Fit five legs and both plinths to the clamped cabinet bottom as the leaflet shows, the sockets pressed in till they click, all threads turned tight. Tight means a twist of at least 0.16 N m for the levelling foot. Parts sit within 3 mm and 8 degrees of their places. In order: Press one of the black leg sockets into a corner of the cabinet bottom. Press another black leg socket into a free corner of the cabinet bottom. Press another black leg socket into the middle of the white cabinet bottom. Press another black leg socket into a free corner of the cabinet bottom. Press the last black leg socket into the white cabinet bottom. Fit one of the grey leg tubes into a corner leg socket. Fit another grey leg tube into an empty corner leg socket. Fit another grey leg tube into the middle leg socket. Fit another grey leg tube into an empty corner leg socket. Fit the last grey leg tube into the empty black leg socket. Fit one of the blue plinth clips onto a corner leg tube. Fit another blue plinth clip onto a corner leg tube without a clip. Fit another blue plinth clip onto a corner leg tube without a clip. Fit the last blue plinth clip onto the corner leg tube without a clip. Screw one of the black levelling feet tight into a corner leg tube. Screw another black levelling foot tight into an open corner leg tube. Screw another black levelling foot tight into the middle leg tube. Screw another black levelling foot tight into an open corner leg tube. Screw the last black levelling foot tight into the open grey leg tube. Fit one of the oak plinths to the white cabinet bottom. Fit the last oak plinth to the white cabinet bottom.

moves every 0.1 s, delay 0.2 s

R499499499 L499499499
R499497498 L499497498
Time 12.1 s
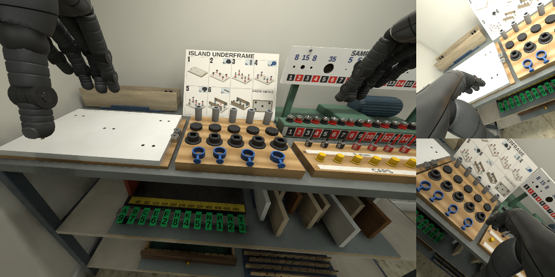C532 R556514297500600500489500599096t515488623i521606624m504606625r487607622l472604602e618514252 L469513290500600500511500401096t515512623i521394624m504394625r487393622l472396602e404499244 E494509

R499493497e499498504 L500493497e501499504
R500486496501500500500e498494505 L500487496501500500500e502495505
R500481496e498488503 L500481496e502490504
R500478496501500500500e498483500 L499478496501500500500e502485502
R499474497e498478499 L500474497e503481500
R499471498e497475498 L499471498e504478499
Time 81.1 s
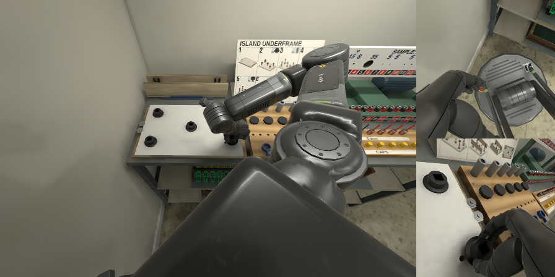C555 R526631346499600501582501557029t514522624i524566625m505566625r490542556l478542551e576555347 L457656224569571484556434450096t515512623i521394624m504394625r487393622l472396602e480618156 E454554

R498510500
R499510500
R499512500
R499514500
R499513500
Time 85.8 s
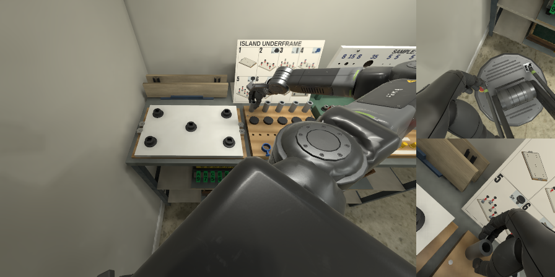C555 R556629397499600500483500598029t515523624i523567626m506569625r490540566l479539559e606547318 L456656224568571484556434450096t515512623i521394624m504394625r487393622l472396602e480618156 E454554

R498498500t500505500i500493500m500495500
R498493500t500499500i500499499m500495500
R499487500m500494500
R499480500t500507499i499495499m500498499
R497478500t501513497i499492498m500498498r500501498l500500498
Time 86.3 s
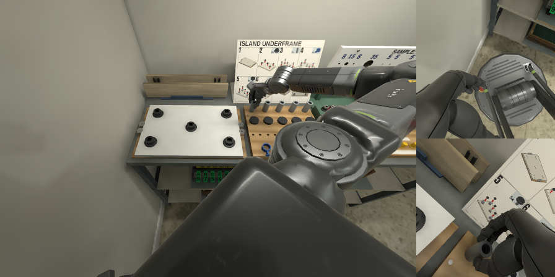C555 R556628396499600500482500598023t515524625i524562626m506562626r490540566l479539559e606547317 L456656224569571484556434450096t515512623i521394624m504394625r487393622l472396602e480618156 E454554

R491480500t500510498i500494499m500500498r500500497
R481485499t501510498m500498499l500500497
R465489499i499494498m500497499r500500497
R450491499r500500497l501501498
R437493498l501501498
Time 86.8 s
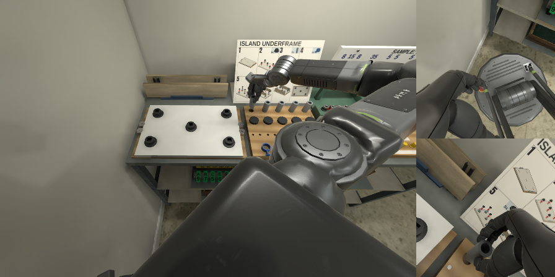C555 R552619396499600500482500598021t515526625i525561626m506562625r490540563l479539557e607546316 L456656224568571484556434450096t515512623i521394624m504394625r487393622l472396602e480618156 E454554

R431494497r500500497l501501498
R428496497t502510498l500500498
R426496497i499493498r500501497l500500498
R427497498t502511497l500500498
R428497498
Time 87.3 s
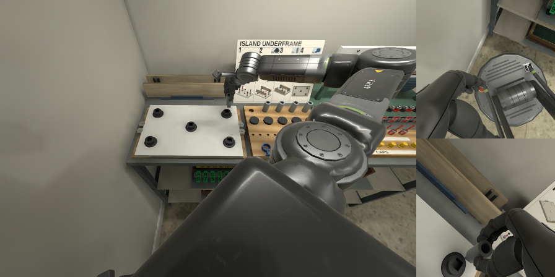C555 R521617395499600500482500598021t515526625i524561626m506562625r490540559l479540554e596549332 L457656224568571484556434450096t515512623i521394624m504394625r487393622l472396602e480618156 E454554

R428498497i498493498r499501499l500501498
R428499497e442505532
R428499497i498492498m500496498r500501499e437504528
R428498498t502511498r500501499e435503523
R427499497e434505517
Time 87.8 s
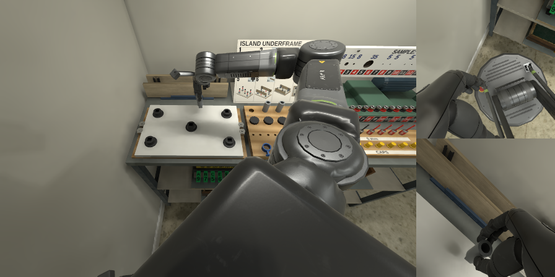C555 R487616393499600500482500598020t515526624i524561626m506562625r490542557l478541551e571553350 L457656224568571484556434450096t515512623i521394624m504394625r487393622l472396602e480618155 E454554

R428500497e433504512
R433500497
R440500497
R453498498
R467499498
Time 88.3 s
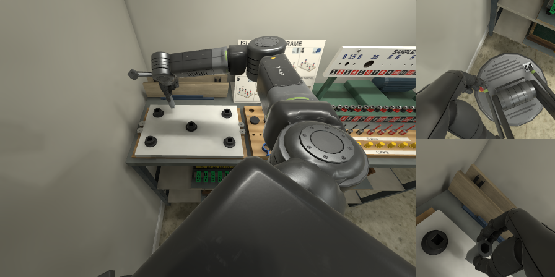C555 R454616392500600500482500598020t516526625i524560626m506562625r490542556l478541551e539555357 L457656224569571484556434450096t515512623i521394624m504394625r487393622l472396602e481618155 E454554

R483500500
hold
hold
hold
hold
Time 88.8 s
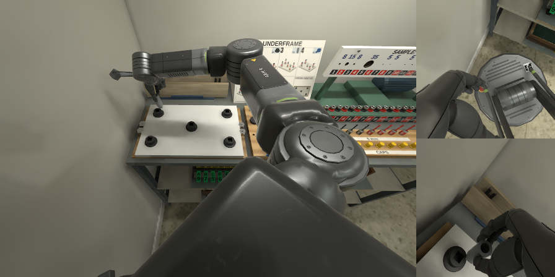C555 R442616391500600500482500598020t516526625i524560626m506562625r490542556l478541551e525556357 L457656224569571484556434450096t515512623i521394624m504394625r487393622l472396602e481618155 E454554

hold
hold
R500500499i498491497m500497499r500501500
R501500499
hold
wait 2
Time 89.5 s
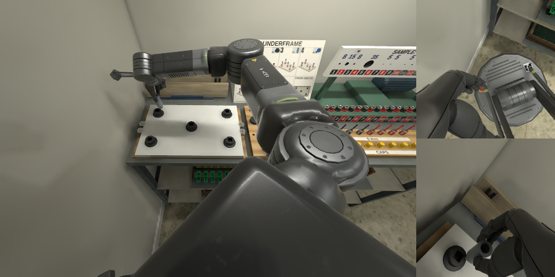C555 R443616391499600500482500598020t516526625i524560626m506562625r490543556l478541551e526556357 L457656224569571484556434450096t515512623i521394624m504394625r487393622l472396602e481618155 E454554

R495501496500500505500
R491504493500499511500
R492507493500498511500
R494508495501498507500
R497509498
R498509499
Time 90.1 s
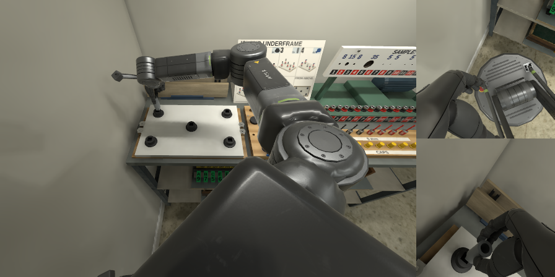C555 R440618389489599500481498598020t516526625i524560626m506562625r490543556l478541551e529559357 L457656224569571484556434450096t515512623i521394624m504394625r487393622l472396602e481618155 E454554

R499510500
R499511500m500498500e498503499
R500507500e499500500
hold
hold
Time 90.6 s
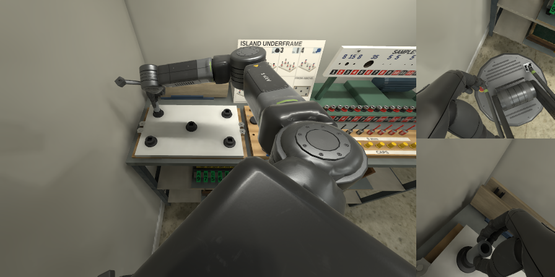C555 R440623389487599501480497598020t516526625i524560626m506562625r490543556l478541551e529561357 L457656224569571484556434450096t515512623i521394624m504394625r487393622l472396602e481618155 E454554

hold
R499501500
Rt500506499i499496499m500499500
R499500500t500501500i500500501m500501500
Rt500499500i500501500
Rt500498500i500501500m500502500
R499495500t500498500i500502499m500502500
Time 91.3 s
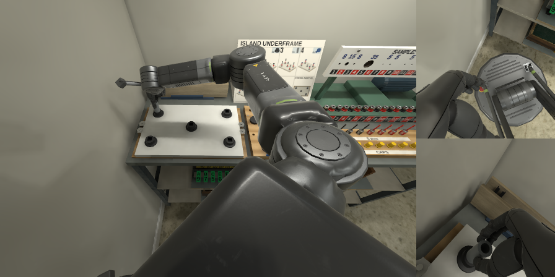C555 R440623389487599501480497598022t515525625i524562627m506563626r490543556l478541551e528561357 L457656224569571484556434450096t515512623i521394624m504394625r487393622l472396602e481618156 E454554

R499485500t500497500i500503500m500503500
R501478500t500493500i500512499m500509500r500498503l500500502
R505481500t500489499i500515499m500513499r500497504l500499503
R515488500t500493499r500498507l501498506
R528493501500500499500t500498500l500499504
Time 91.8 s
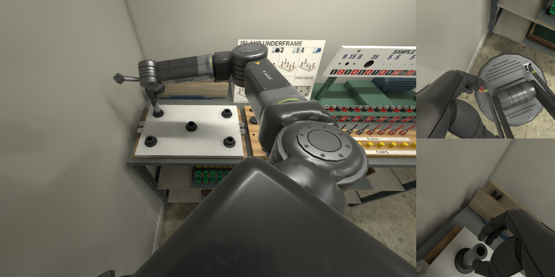C555 R440618389487599501480497598035t515519625i524569626m506569626r490542558l478541552e529559357 L457656224569571484556434450096t515512623i521394624m504394625r487393622l472396602e481618155 E454554

R544496503m500502500r500500504
R558497503500499498500r500500502l500500502e553491497
R566499503t500501500r500500502
R569499503499499498500r500500502
R568501503499499497500l500500501
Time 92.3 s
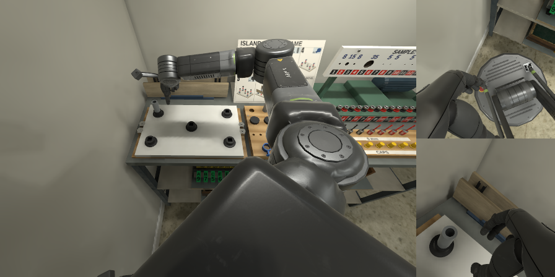C555 R459615390489599501479497598048t515515625i524578625m506578625r490540564l478540557e545556357 L457656224569571484556434450096t515512623i521394624m504394625r487393622l472396602e481618155 E454554

R568501503l500500501
R569502503500499497500
R569501503
R568501504500499498500
R569502504500499498500l501499501
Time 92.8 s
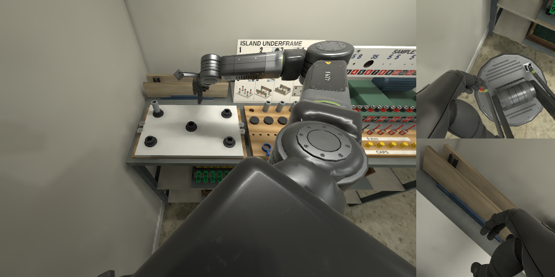C555 R493616392492600501478498598047t515516624i524578625m506578625r490540566l478540559e575553348 L457656224569571484556434450096t515512623i521394624m504394625r487393622l472396602e481618155 E454554

R569503504500499497500
R568503503499499497500
R568503503499499497500e533492461
R568503504e530493460
R569504504500499498500
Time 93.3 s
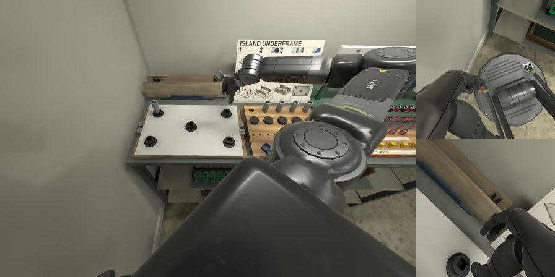C555 R527617394496600500476499597047t515516624i524578625m506578625r490540566l479539560e597548330 L457656224569571484556434450096t515512623i521394624m504394625r487393622l472396602e480618156 E454554

R568504504500499498500
R565505503500499497500
R559505503
R549505503500500498500
R534505502e505499489
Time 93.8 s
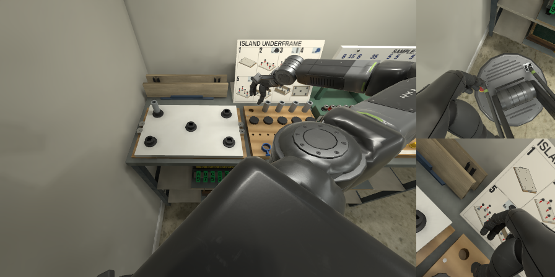C555 R560620396499600500475500597047t515516624i524578625m506578625r490540566l479539560e608544314 L456656224568571484556434450096t515512623i521394624m504394625r487393622l472396602e480618156 E454554

R520504501
hold
hold
R498499500
hold
